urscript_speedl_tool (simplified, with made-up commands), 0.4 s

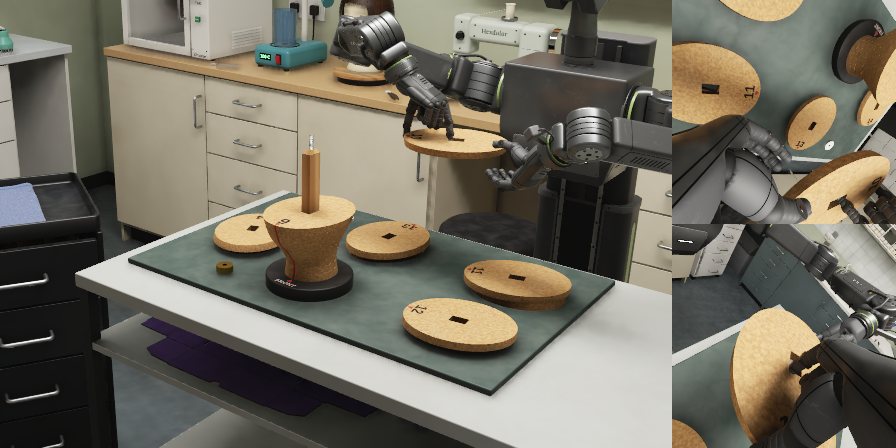R 180 469 1673, 0 100 0, 90 0 -44, 50, tips 12 -2 105, 13 83 105, 5 38 53, -9 35 47, -18 34 43. L 288 478 1562, -55 -5 83, 10 -100 0, 37, tips 13 -14 105, 18 -64 105, 3 -64 105, -11 -65 102, -23 -65 92. Base. Camera 1591, 1 36 93, 100 -2 0

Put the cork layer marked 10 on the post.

right: speedl(in_tool([0.000, -0.001, 0.000, 0.00, 0.00, 0.00]), a=5)
right: rq_move(145)
right: set_thumb([0.000, 0.000, 0.000])
right: set_index([0.000, 0.000, 0.000])
right: set_middle([0.000, 0.000, 0.000])
right: set_ring([0.000, 0.000, 0.000])
right: set_little([0.000, 0.000, 0.000])
left: speedl(in_tool([-0.002, 0.001, 0.063, 0.01, 0.01, 0.00]), a=5)
left: rq_move(177)
left: set_thumb([-0.002, -0.012, 0.000])
left: set_index([0.000, 0.017, 0.000])
left: set_middle([0.000, 0.018, 0.000])
left: set_ring([0.000, 0.017, 0.000])
left: set_little([0.000, 0.019, 0.000])
set_base([0.000, 0.000, 0.000])
